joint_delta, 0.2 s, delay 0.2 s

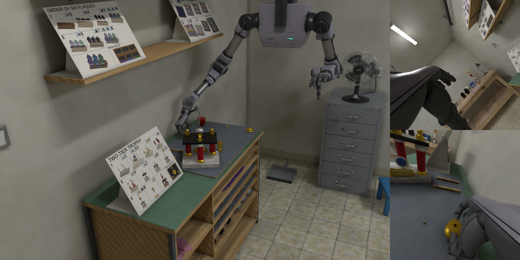R joints 2 32 51 74 -28 -24, 390 -519 38, 8 30 -95, 94 -33 -3, 11, tips 15 27 107, 22 63 109, 5 44 69, -11 40 61, -27 38 55. L joints -30 12 136 0 -20 0, 420 286 427, 76 4 -65, -65 20 -73, 96, tips 15 12 123, 26 -105 124, 5 -106 125, -16 -106 122, -40 -102 103. Torso joints 681. Base. Camera 2275 594 975, -81 -45 -38, -47 88 -4

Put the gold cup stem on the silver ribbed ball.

R452515592432496609489t502509497i499491496m500500496r500501496l500501498 L500499500500500499500 B500500500
